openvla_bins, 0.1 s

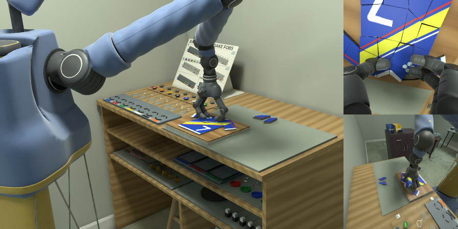R 176 20 1960, 6 94 33, -73 -19 66, 41, tips 0 -34 159, 15 30 160, -15 30 160. Base. Camera 1579, -7 -94 -33

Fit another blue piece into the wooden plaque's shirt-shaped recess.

128 127 128 128 128 128 65 128 127 129 128 129 129 128 130 129 128 128 128
